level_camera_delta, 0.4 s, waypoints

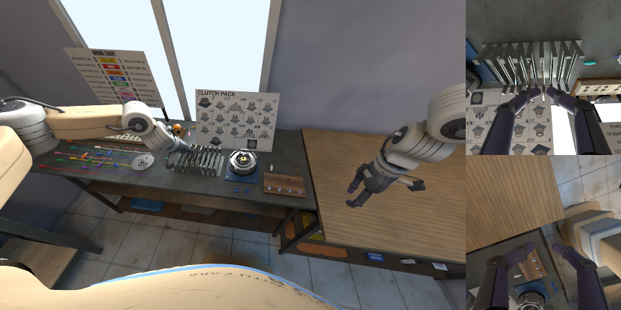R 367 450 218, 0 100 0, -51 0 -86, 27, tips 0 -22 146, 0 22 146. L -205 514 455, 7 87 50, -99 0 14, 8, tips 0 13 146, 0 -12 146. Base. Head 8 49. Camera 1442, 0 76 65, 100 0 0

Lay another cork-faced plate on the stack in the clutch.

R500500500500500500501t500501500i500500500 L502512506500500501492t500494500i500505500 E499500
